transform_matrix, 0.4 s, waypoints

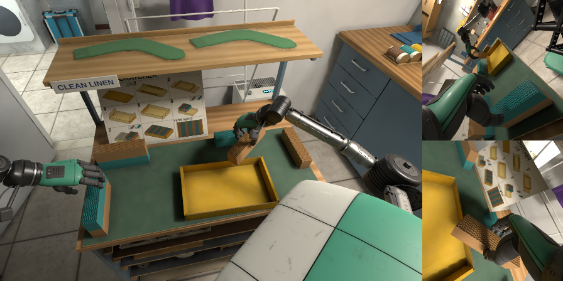R 586 -190 995, 1 -14 -99, 83 55 -7, 37, tips 15 19 124, 21 71 125, 4 72 125, -13 71 122, -28 90 109. L 523 350 1022, 22 -18 -96, 8 98 -17, 64, tips 15 -7 125, 21 -86 125, 4 -86 125, -13 -87 122, -27 -89 109. Base. Camera 59 113 1643, 64 -21 -74, -30 -95 1
right matrix: -0.556 0.831 0.015 0.586 0.821 0.553 -0.142 -0.190 -0.126 -0.067 -0.990 0.995; gripper: 0.037; thumb: 0.015 0.019 0.124; index: 0.021 0.071 0.125; middle: 0.004 0.072 0.125; ring: -0.013 0.071 0.122; little: -0.028 0.090 0.109
left matrix: -0.972 0.084 0.218 0.523 0.045 0.983 -0.180 0.350 -0.230 -0.166 -0.959 1.022; gripper: 0.064; thumb: 0.015 -0.007 0.125; index: 0.021 -0.086 0.125; middle: 0.004 -0.086 0.125; ring: -0.013 -0.087 0.122; little: -0.027 -0.089 0.109
base: 0.000 0.000 0.000

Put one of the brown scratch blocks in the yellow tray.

right matrix: -0.912 0.410 0.024 0.499 0.391 0.884 -0.257 -0.185 -0.126 -0.225 -0.966 0.992; gripper: 0.023; thumb: 0.016 0.034 0.121; index: 0.020 0.064 0.124; middle: 0.005 0.069 0.124; ring: -0.013 0.070 0.121
left matrix: -0.972 0.084 0.218 0.523 0.045 0.983 -0.180 0.350 -0.229 -0.165 -0.959 1.022; little: -0.028 -0.089 0.109
